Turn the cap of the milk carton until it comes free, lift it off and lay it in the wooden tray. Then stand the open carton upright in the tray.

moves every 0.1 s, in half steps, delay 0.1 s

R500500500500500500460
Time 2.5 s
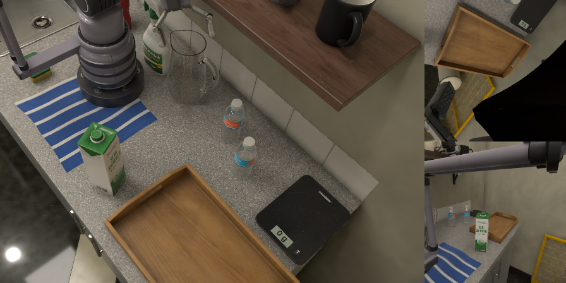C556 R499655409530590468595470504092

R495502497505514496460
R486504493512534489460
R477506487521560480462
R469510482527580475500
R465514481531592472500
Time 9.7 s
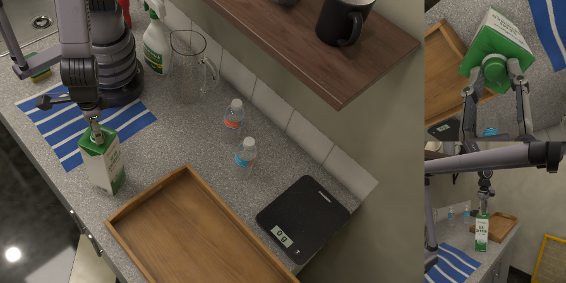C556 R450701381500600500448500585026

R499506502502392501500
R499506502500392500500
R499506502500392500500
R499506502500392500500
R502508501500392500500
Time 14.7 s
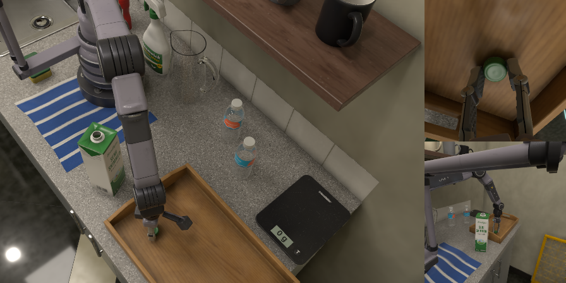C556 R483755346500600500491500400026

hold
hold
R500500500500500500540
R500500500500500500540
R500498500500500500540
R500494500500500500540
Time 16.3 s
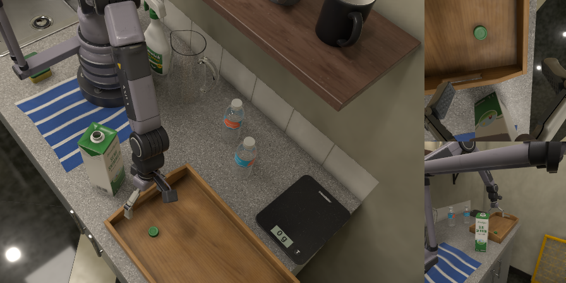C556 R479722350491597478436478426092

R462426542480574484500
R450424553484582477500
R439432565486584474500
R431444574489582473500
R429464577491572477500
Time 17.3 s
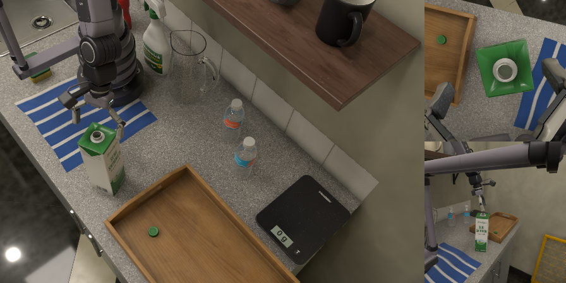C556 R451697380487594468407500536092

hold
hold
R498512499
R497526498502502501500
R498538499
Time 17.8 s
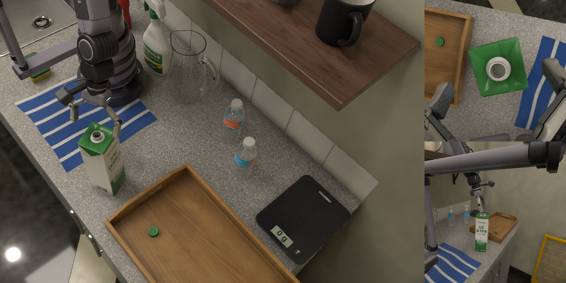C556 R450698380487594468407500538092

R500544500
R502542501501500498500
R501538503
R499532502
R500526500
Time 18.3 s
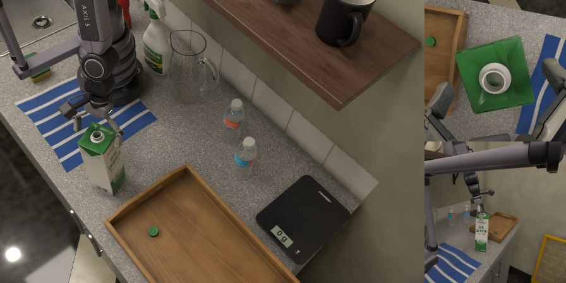C556 R450709380487594469408500538092

R500514500
hold
hold
R500500500500500500460
R500500500500500500460
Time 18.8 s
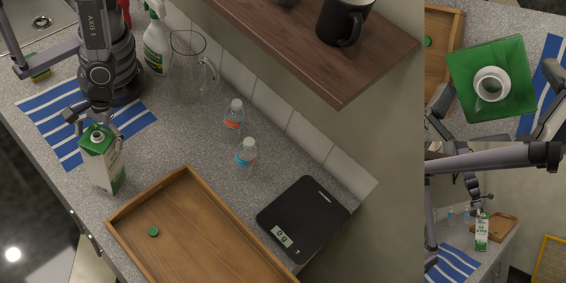C556 R450712380487594469408500538092

R500500500500500500460
R498498499500500500460
R498498499500500500460
R500500500500500500460
R500502500500500500490
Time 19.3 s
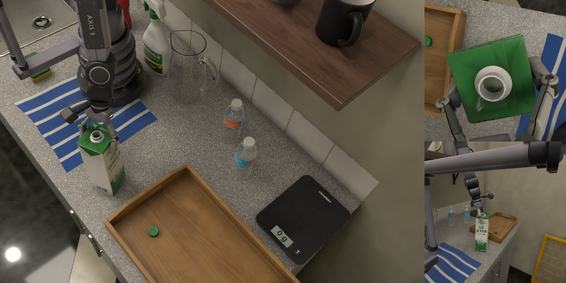C556 R450712380487594469408500538067

R500502500500500500490
R500498500500500500490
R500486500
R499468497
R499452497497500501500
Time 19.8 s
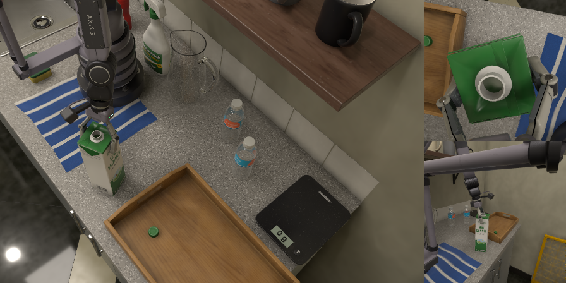C556 R450712380487594469408500538066

R501438498
R500424500
R501420498
R501430498
R501444498
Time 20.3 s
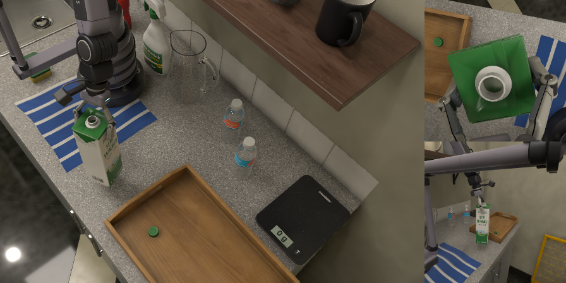C556 R450696380487594469408500539066

R500468500
R500486500
hold
hold
R516494491
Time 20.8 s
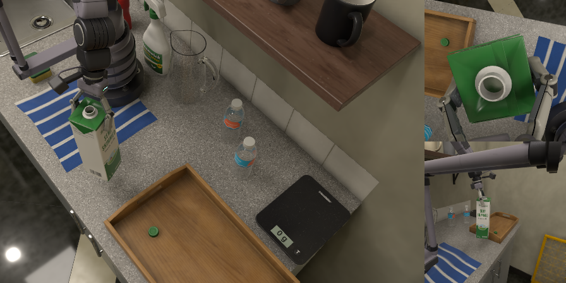C556 R450689380487594469408500538066

R534494482500498500500
R553492471498494499500
R568490464499488502500
R577488458499484502500
R583490455498478499500
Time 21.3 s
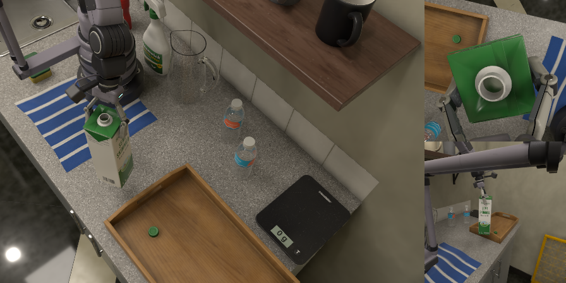C556 R460688374488594468406500534066

R585490453498474499500
R585492453498474499500
R583494455500474500500
R583498455498474499500
R583508455497476501500
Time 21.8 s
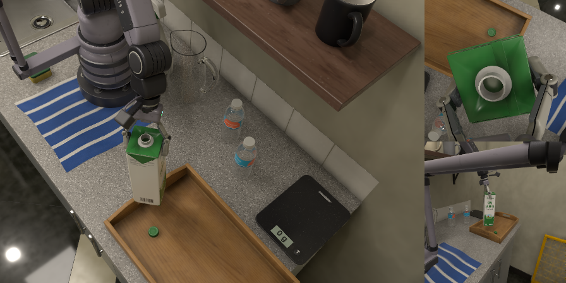C556 R483687362496594467401500513066

R581518455497480501500
R575534461500486500500
R564548466500490500500
R544564477
R526568486
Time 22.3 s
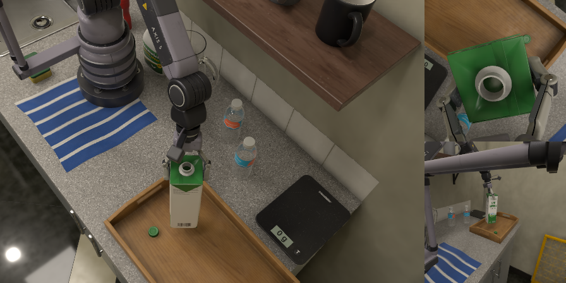C556 R503695351501594466400500496066

R513556495
R507538497
R503524499
R500514500
R499506502
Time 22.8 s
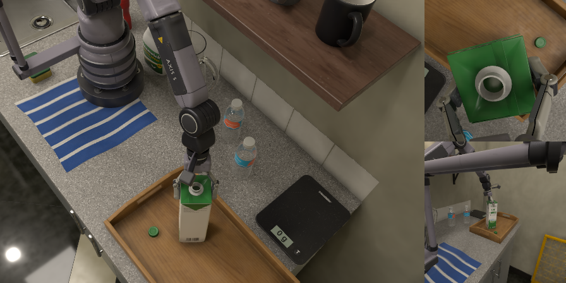C556 R507710349501594465400500496066

hold
hold
hold
R499508502503500499525
hold
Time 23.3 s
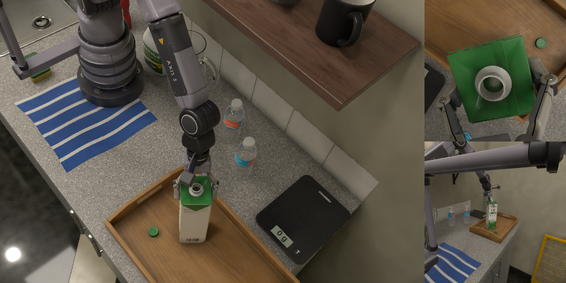C556 R507710349501594465400500496066

hold
R500502500500500500500
hold
hold
hold
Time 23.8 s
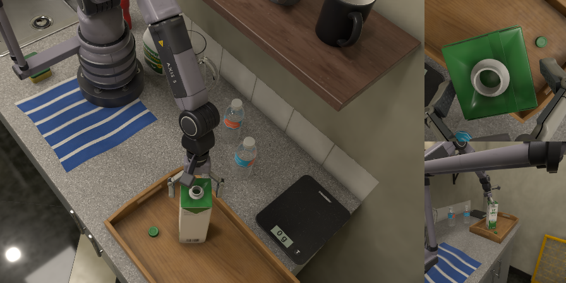C556 R507711349501594466400500496091

hold
R499492502
R499476502
R498454503
R496434507
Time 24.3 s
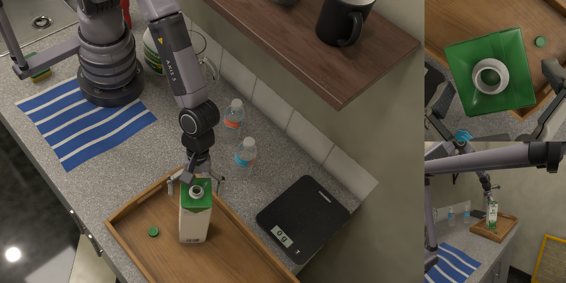C556 R507709349501594466400500496091

R491422513
R488422521
R486434524
R487452523
R492470516
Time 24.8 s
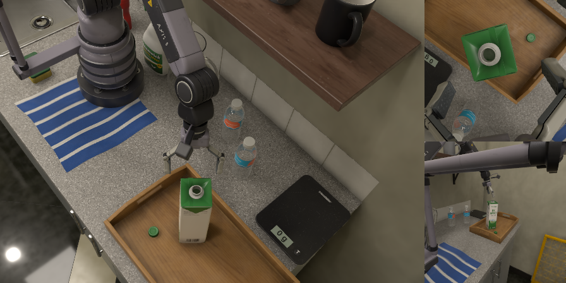C556 R505690353502594466400500496091

hold
R499498502
hold
hold
hold
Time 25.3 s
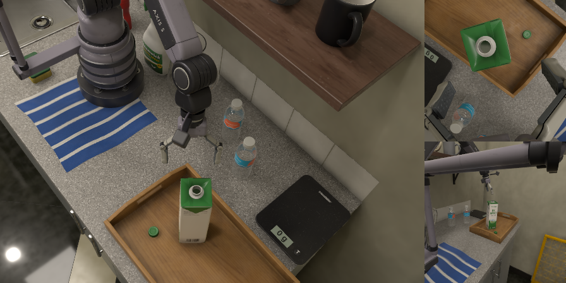C556 R504686355502594466400500496091

R500500500
hold
hold
hold
hold
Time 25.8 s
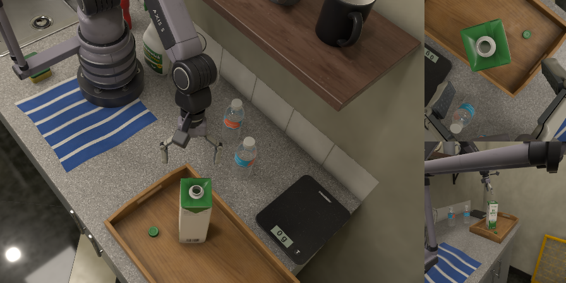C556 R504686355502594466400500496091

done
